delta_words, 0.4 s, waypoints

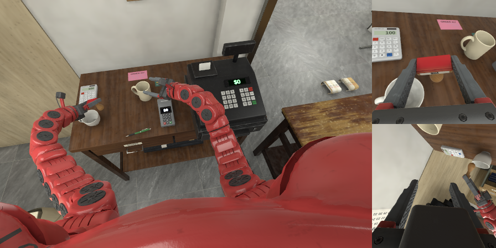R -169 589 536, -80 35 48, -37 35 -86, 58. L -464 680 514, 17 54 83, 96 -29 -1, 61. Camera 833, 0 87 49, 100 0 0

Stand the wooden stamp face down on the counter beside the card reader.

R left 68 down 42 near 4 tipaway 9 cw 2 tipright 12 L right 56 up 13 away 32 tipnear 3 cw 5 tipright 23 close 10
